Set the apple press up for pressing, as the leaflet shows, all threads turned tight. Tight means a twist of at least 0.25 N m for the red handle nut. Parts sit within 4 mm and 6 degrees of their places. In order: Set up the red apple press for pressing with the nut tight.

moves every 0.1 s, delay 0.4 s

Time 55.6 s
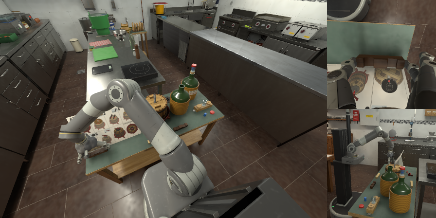C549 R389693323500600500408500460124t500422676i530606672m500570679r470598675e472567333

R539460524499519499500i500496502
R539461525499521499500i500498501
R538462526500522499500t500528502i500498501m500459498
R537463526500523499500
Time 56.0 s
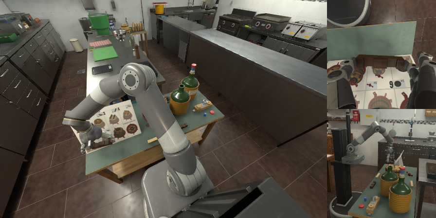C549 R403674332499600500403499477123t500422676i530601674m500569679r470596676e491552331

R537464528500524499500t500527502m500461498
R538466530499525499500
R538468532499525499500
R537470534500525499500t500525502i500499500m500462498
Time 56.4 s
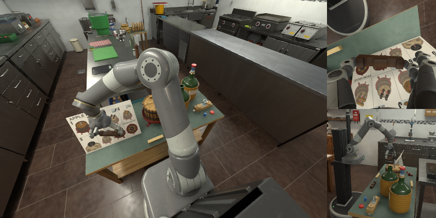C549 R420657343499600500400499509123t500422676i530598675m500569678r470595676e507539322

R537473536500525499500
R537477539500524499500
R538482542500523499500i500499500m500463499e512500502
R537490545500521499500
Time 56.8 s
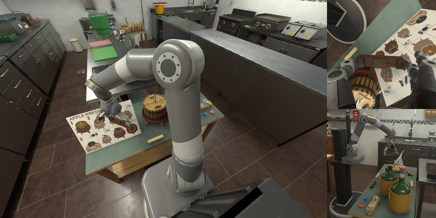C549 R437642356499600500411499545123t500423676i530597676m500569678r470595676e517533311

R537498547500519500500
R535507547500517500500
R535514546500515499500
R532519542500511499500
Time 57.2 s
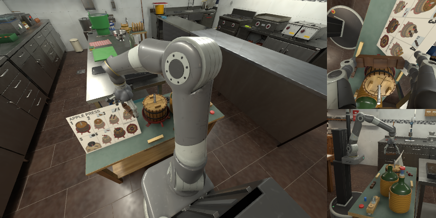C549 R453633374500600500433500574123t500423676i530595676m500569678r470595676e522532311

R527520536501507500500
R522519527501504500500
R517517520501502500500
R510513512501501500500
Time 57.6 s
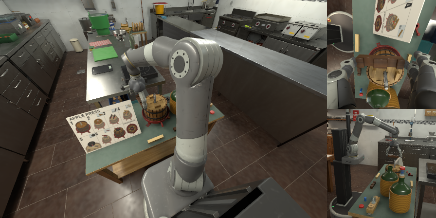C549 R469637394500600499453501588123t500423676i530595676m500569678r470595676e525537321

R505508506
R501504502
hold
hold
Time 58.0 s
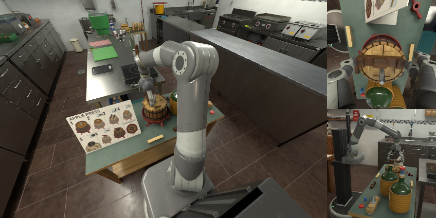C549 R478645405500600499458501591123t500423676i530595676m500569678r470595676e527541328

R500499499
hold
hold
hold
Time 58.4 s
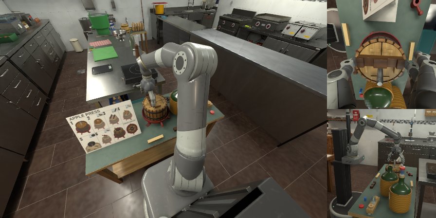C549 R478647407500600500459500591123t500423676i530595676m500569678r470595676e527541329

hold
R500499499
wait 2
R500500500
R499501500
R498501500500500501500
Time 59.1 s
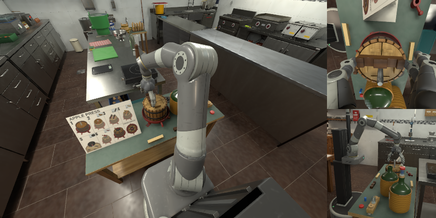C549 R478646406500600500459500591123t500423676i530595676m500569678r470595676e527541328

R498503501
R500506501500500501500
R501509501
R502510500500500501500
R501511500
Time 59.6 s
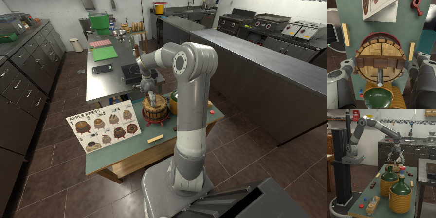C549 R478647406499600500459500591123t500423676i530595676m500569678r470595676e527541329

R501510500
R500508500
R500506500
R500505500
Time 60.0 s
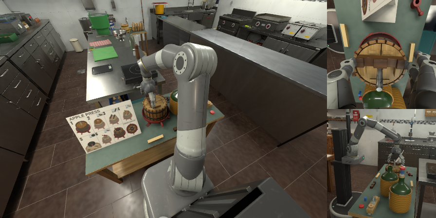C549 R478650407498600500459499591123t500423676i530595676m500569678r470595676e528542330

hold
hold
hold
Rt500524502
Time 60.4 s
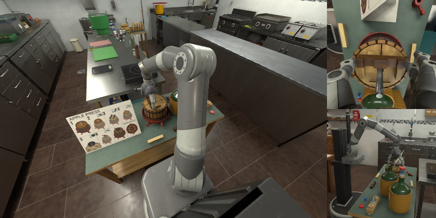C549 R478654407498600500459499591123t500423676i530595676m500569678r470595676e528543332

R500500500
R500498500e503501501
R500495500m500464499
R500491500
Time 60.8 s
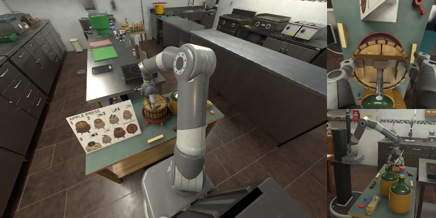C549 R478654407498600500459499591123t500423676i530595676m500569678r470595676e528543332

R499488499
R500487500
R501489501
R500492500
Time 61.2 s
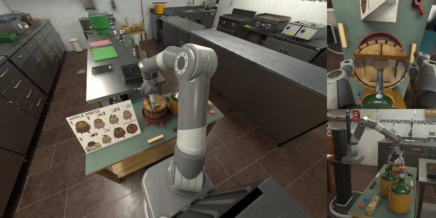C549 R478652407498600500459499591123t500422676i530595676m500569678r470595676e529543331

hold
R500498500
hold
hold
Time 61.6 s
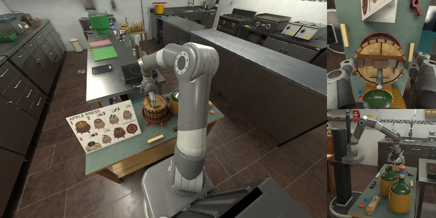C549 R478648407498600500459499591123t500422676i530595676m500569678r470595676e528541329

hold
R499500500500500498500
R499500499501500496500
R498500499503500494500
R499500499504500493500
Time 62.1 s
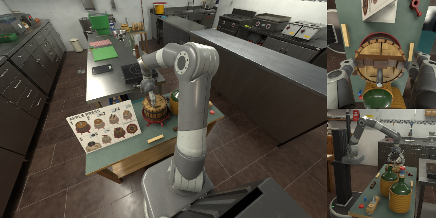C549 R478647407498600500459499591123t500422676i530595676m500569678r470595676e528541329

R498500499503500492500
R498500499503500491500
R498500500503500493500
R499499499502500496500
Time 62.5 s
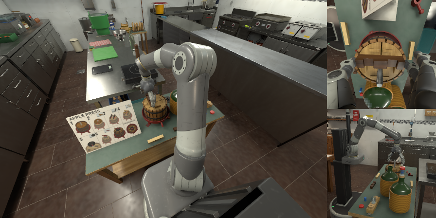C549 R478647407505600503459499591123t500422676i530595676m500569678r470595676e525541328

R501499500501500498500
hold
hold
R498501499
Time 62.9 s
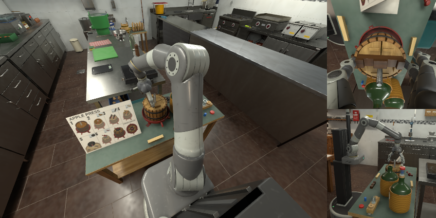C549 R477647406515599507459500591123t500422676i530595676m500569678r470595676e521541328

R498503499
R498506499
R500508499501500500500
R501509500
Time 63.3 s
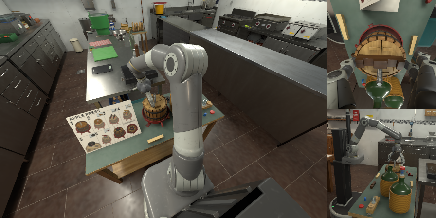C549 R477647406516598508459500591123t500422676i530595676m500569678r470595676e520541328

R502509501
R501510501
R501509500
R500506500
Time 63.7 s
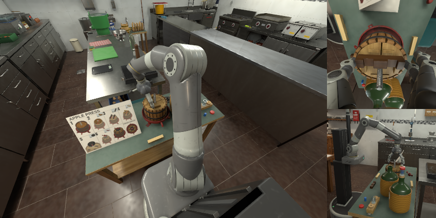C549 R477651406516598508459499591123t500422676i530595676m500569678r470595676e520542329

R500505499
R499505499
hold
hold
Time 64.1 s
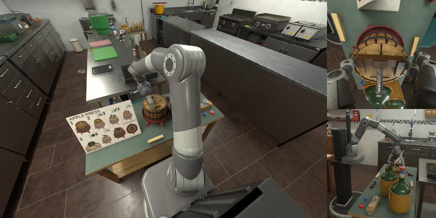C549 R477654407516598508459499591123t500422676i530595676m500569678r470595676e520542330

hold
R501499500
R501497500
R500493500
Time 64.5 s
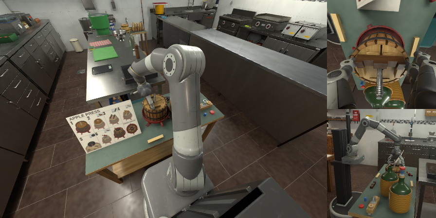C549 R477655406516598509459499591123t500423676i530595676m500569678r470595676e520543331

R500489500
R500487500
R500488500
R500491500
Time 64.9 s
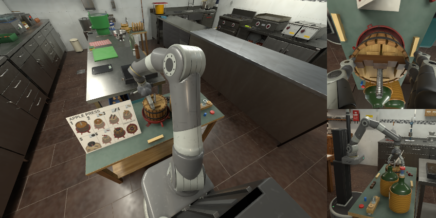C549 R477653406516598508459499591123t500423676i530595676m500569678r470595676e520542330

R500494500
hold
R500499500
hold
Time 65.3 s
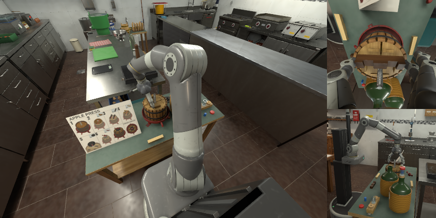C549 R477649406516598508459499591123t500423676i530595676m500569678r470595676e520541328

hold
R500500500500500498500
R499500500501500496500
R499500499503500494500
R499500499504500492500
R499500499504499491500
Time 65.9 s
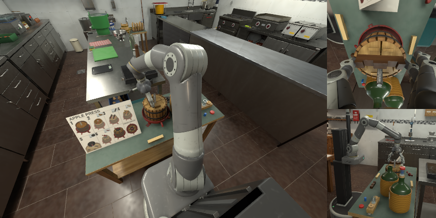C549 R477648406516598508459499591123t500423676i530595676m500569678r470595676e520541328

R498500500504499491500
R499500500503500492500
R499500499502500495500
R500500500501500497500
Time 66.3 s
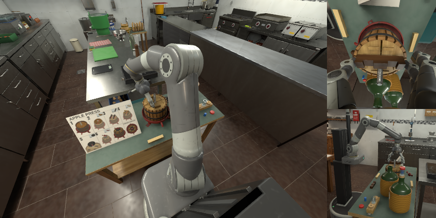C549 R477648406526596513459499591123t500423676i530595676m500569678r470595676e515541328

R500499500501500499500
hold
R500500499
hold
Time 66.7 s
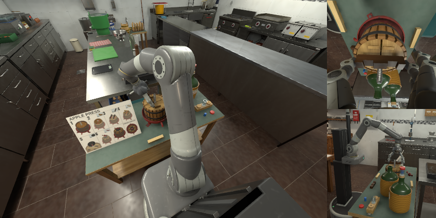C549 R477648406535592517458500591123t500423676i530595676m500569678r470595676e512542328

R499501499
R498503499
R499506499e502503505
R500508500
